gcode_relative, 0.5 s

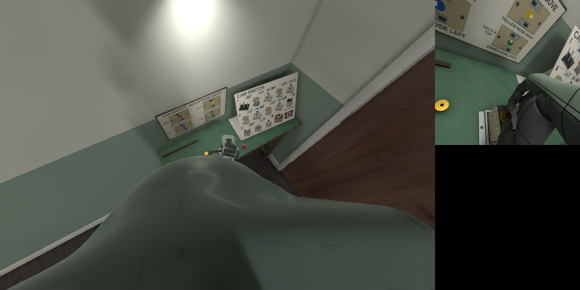R 500 -158 73, 3 -1 -100, 95 -31 3, 8, tips 21 37 129, 25 74 131, 8 54 84, -13 50 74. Camera 91 -14 965, 44 -10 -89, -22 -98 0

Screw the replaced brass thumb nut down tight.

G91 G1 X0.2 Y0.3 Z-0.7 A0.0 B0.0 C0.0 S12.1
M100 (thumb) -10.4 -10.1 2.2
M100 (index) 6.6 10.8 2.7
